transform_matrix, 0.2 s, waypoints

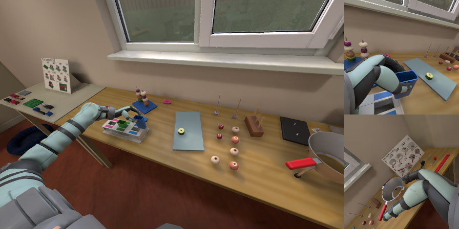R 339 -405 344, 64 72 -29, 64 -70 -31, 81, tips 13 -10 103, 18 89 104, 3 90 105. L 457 446 139, 12 -80 -58, -99 -15 -1, 23, tips 13 -20 104, 18 -55 105, 4 -55 105. Base. Head 29 33. Camera 160 44 561, 62 41 -67, 48 -87 -8
right matrix: 0.427 0.644 0.635 0.339 -0.013 -0.698 0.716 -0.405 0.904 -0.314 -0.290 0.344; gripper: 0.081; thumb: 0.013 -0.010 0.103; index: 0.018 0.089 0.104; middle: 0.003 0.090 0.105
left matrix: 0.078 -0.989 0.124 0.457 -0.577 -0.146 -0.804 0.446 0.813 -0.009 -0.582 0.139; gripper: 0.023; thumb: 0.013 -0.020 0.104; index: 0.018 -0.055 0.105; middle: 0.004 -0.055 0.105
base: 0.000 0.000 0.000
head: 0.511 0.583

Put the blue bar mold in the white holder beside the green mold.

right matrix: 0.427 0.643 0.636 0.339 -0.013 -0.698 0.716 -0.405 0.904 -0.314 -0.289 0.344
left matrix: 0.082 -0.989 0.120 0.449 -0.578 -0.145 -0.803 0.480 0.812 -0.004 -0.584 0.130; gripper: 0.008; thumb: 0.014 -0.034 0.101; index: 0.017 -0.047 0.103; middle: 0.004 -0.051 0.104
